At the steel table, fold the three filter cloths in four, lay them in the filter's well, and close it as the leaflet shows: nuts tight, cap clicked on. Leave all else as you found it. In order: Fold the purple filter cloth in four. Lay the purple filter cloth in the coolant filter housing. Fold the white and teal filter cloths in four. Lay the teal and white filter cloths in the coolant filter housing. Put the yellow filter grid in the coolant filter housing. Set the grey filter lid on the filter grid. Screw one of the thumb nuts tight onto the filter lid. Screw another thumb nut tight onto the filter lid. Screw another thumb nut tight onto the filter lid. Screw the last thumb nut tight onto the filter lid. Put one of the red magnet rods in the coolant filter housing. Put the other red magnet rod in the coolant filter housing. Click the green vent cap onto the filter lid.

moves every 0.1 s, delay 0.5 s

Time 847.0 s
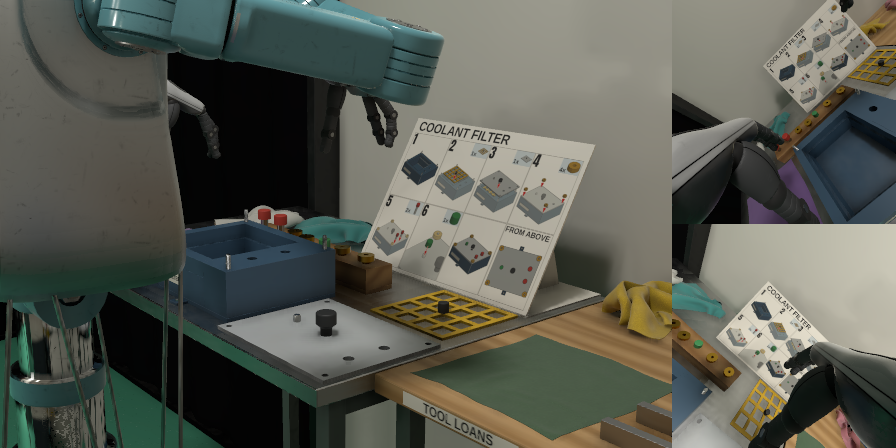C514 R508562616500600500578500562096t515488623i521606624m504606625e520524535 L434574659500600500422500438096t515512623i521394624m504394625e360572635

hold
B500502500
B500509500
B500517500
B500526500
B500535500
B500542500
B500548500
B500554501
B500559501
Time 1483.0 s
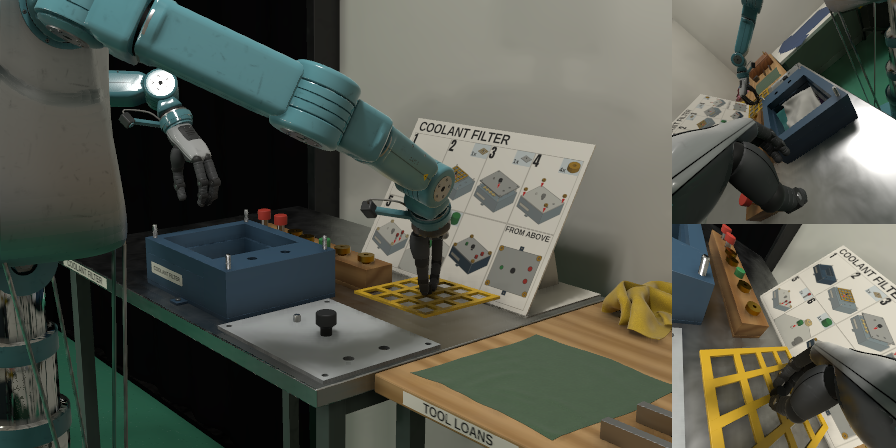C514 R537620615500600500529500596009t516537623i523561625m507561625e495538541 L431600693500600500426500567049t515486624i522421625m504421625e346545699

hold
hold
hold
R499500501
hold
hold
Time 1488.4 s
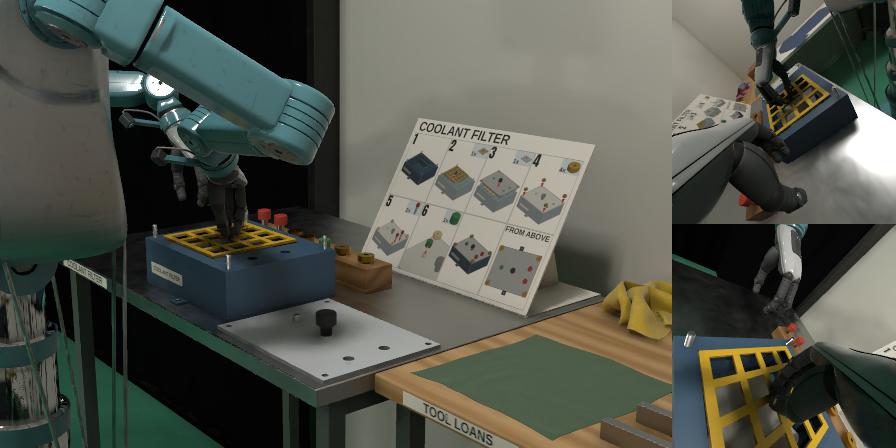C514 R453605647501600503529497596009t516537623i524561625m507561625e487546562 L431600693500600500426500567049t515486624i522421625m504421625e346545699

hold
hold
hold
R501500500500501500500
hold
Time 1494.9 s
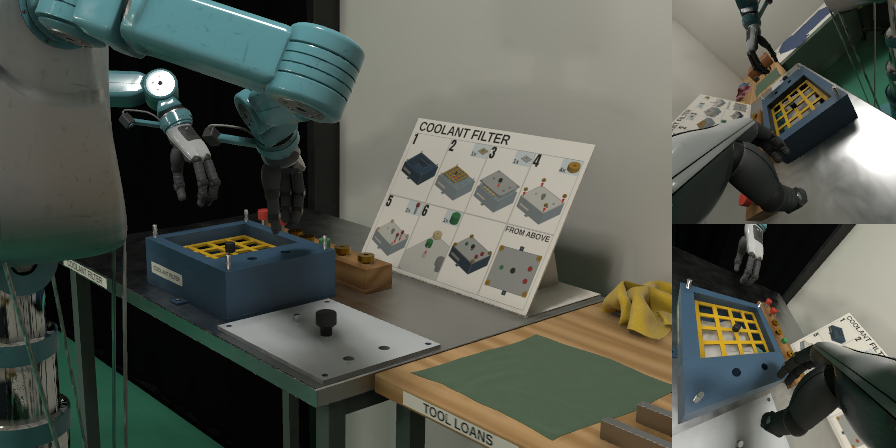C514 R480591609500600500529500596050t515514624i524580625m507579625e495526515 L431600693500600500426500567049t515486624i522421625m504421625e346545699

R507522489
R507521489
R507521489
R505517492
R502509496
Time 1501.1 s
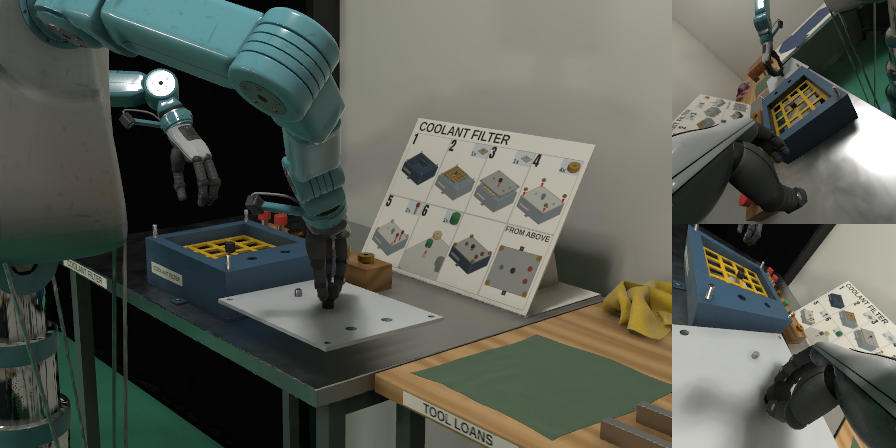C514 R498611583500600500529500596023t516530623i524567625m506568625e488523499 L431600693500600500426500567049t515486624i522421625m504421625e346545699

R497476504501500500500
R495478509
R494480510t501526490
R493481512
R489487518
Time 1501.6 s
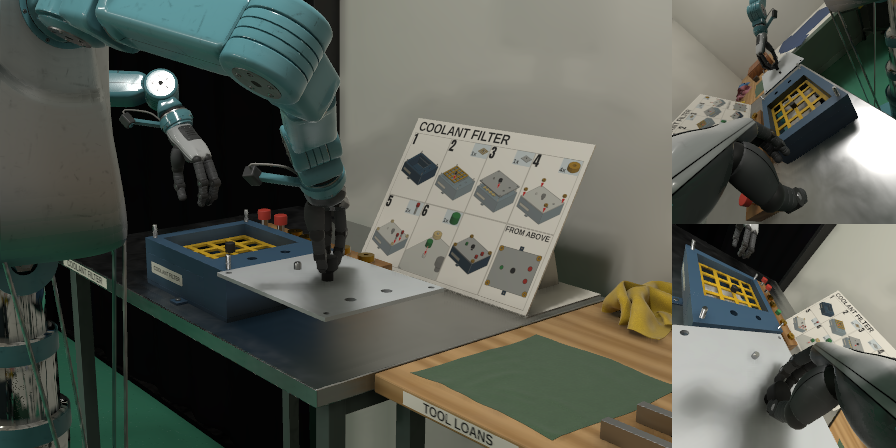C514 R497599583501600502529498596023t516530623i524567625m506568625e486517495 L431600693500600500426500567049t515486624i522421625m504421625e346545699

R483493526
R480497531
R479497531e515512530
R480497530e514511532
R480497530e513510533
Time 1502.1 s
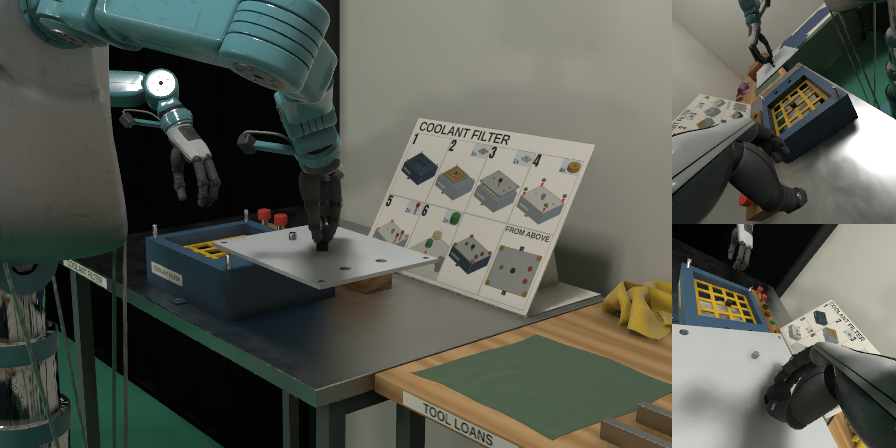C514 R495589587501600502529497596023t515530623i524567625m506568625e486515494 L431600693500600500426500567049t515486624i522421625m504421625e346545699

R480497530
R480497530
R480497530t504526490m499486494
R480496530
R480496530
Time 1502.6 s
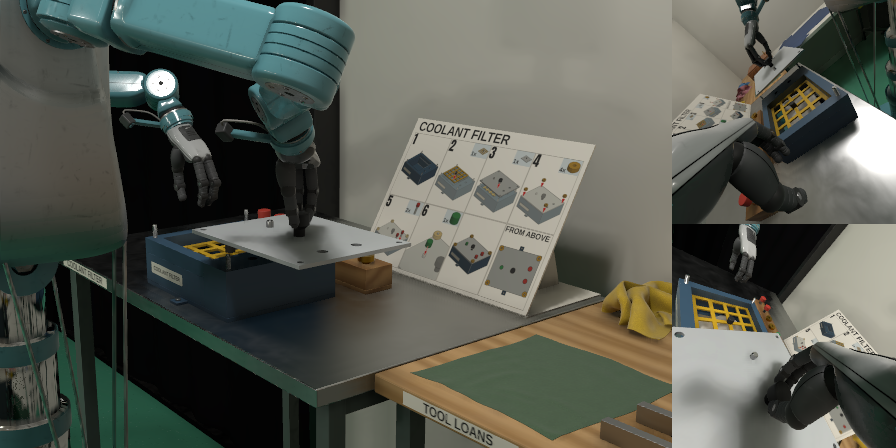C514 R486588600501600502529498596023t514530623i524567625m506569625e494522508 L431600693500600500426500567049t515486624i522421625m504421625e346545699

R480496530e501509539
R480497529e499508539
R480497528e497507537
R484498523e496507530
R488500518e496505523
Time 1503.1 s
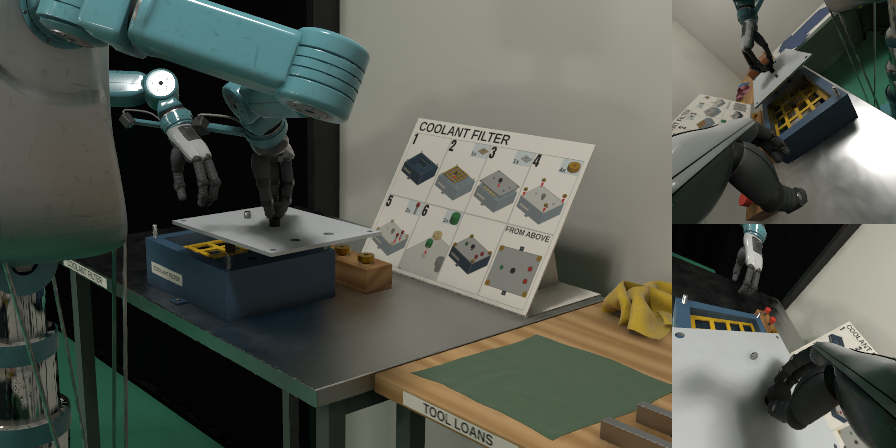C514 R475588618501600502529498596023t514530623i524567625m506569625e498529527 L431600693500600500426500567049t515486624i522421625m504421625e346545699

R490501514e496505518
R490500514e495504517
R490501514e495504517
R490501513e495504516
R493503509e496504512
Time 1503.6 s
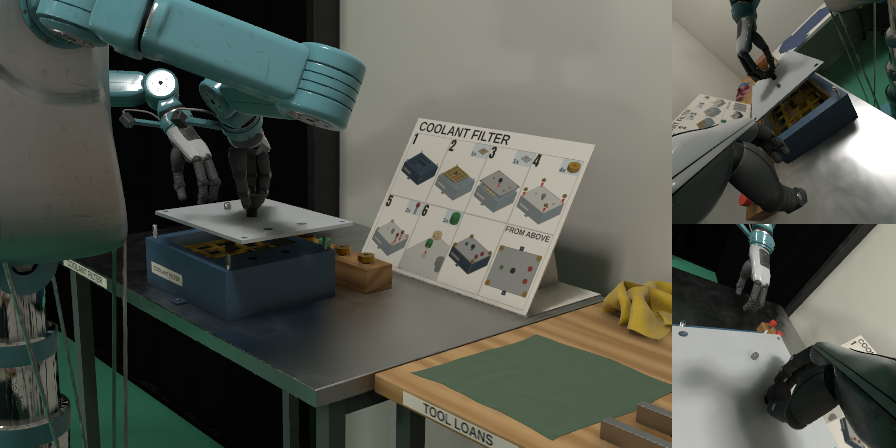C514 R464588633501600502529498596023t515530623i524567625m505568625e497534546 L431600693500600500426500567049t515486624i522421625m504421625e346545699

R496503506e497503507
R498504504e497503505
R498504503e497503504
R498503502i497487496e498502503
R499501501e499501501
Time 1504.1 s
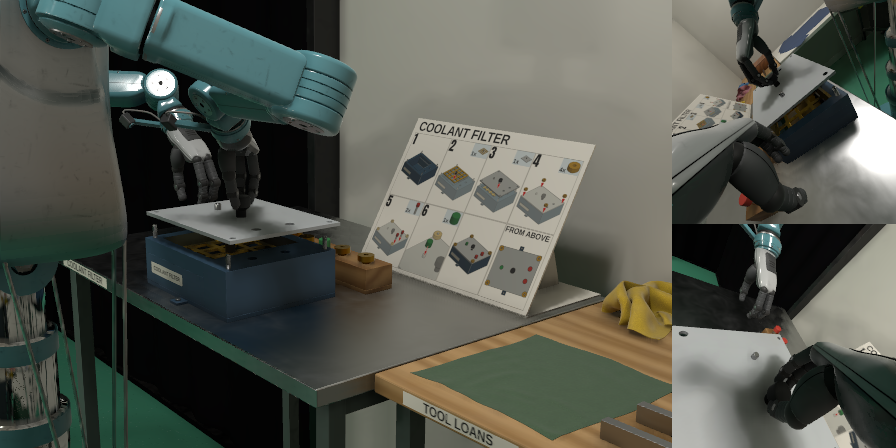C514 R460590640501600502529498596023t515530623i524567625m505568625e494537555 L431600693500600500426500567049t515486624i522421625m504421625e346545699

R500499500e499500501
R500499499
hold
R500498500
hold
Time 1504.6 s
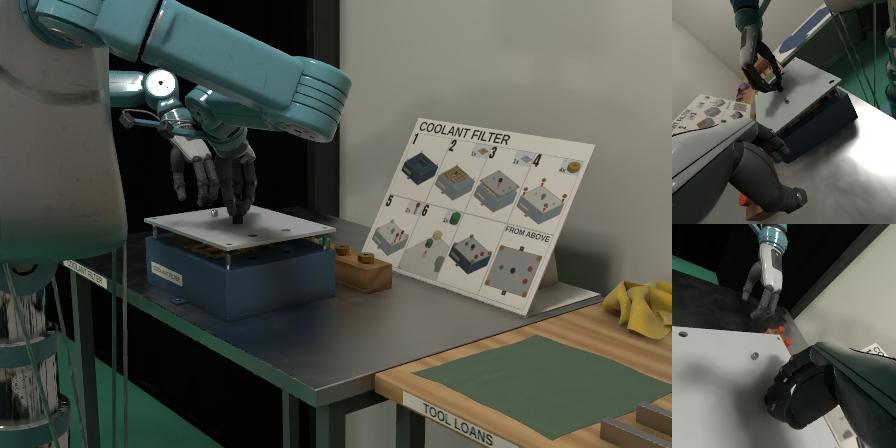C514 R458593643501600502529498596023t515530623i524567625m505568625e492539558 L431600693500600500426500567049t515486624i522421625m504421625e346545699

hold
R499497500
R499497500501500499500
R499498500
hold
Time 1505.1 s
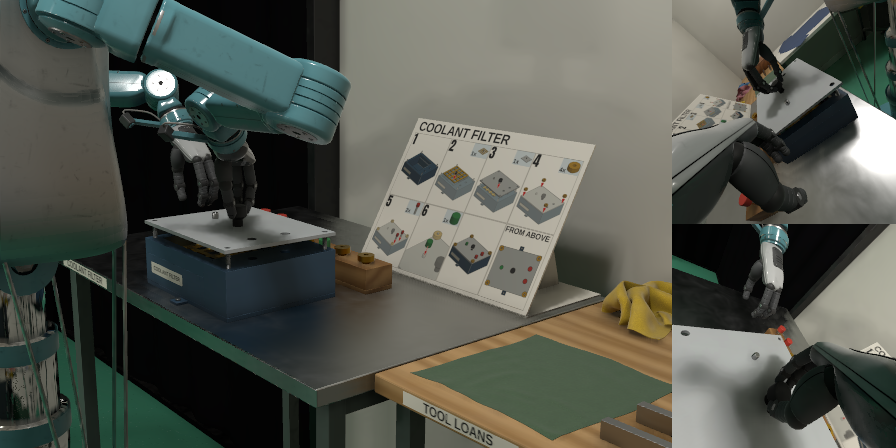C514 R458594643501600503529497596023t515530623i523568625m505568625e492539558 L431600693500600500426500567049t515486624i522421625m504421625e346545699

R500499500
R500500500
hold
R499499500
R500499500
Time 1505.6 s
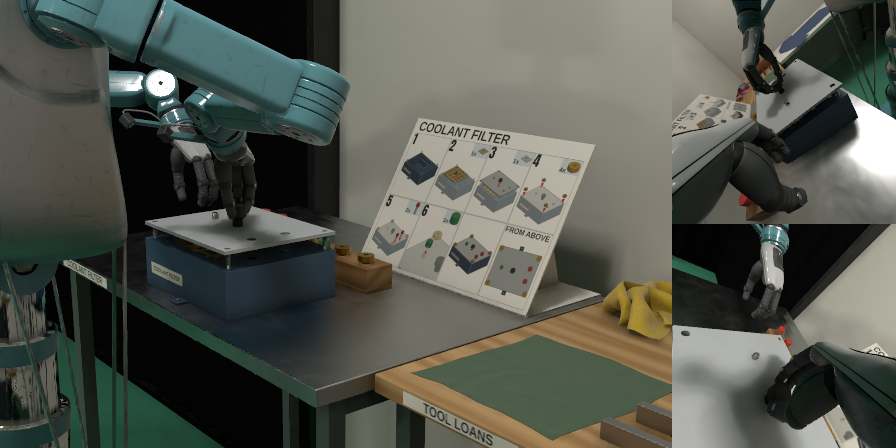C514 R458595643501600503529496596023t515530623i523567625m505568625e492540558 L431600693500600500426500567049t515486624i522421625m504421625e346545699

R500500499
R500500499t502525491
hold
R500498500
hold
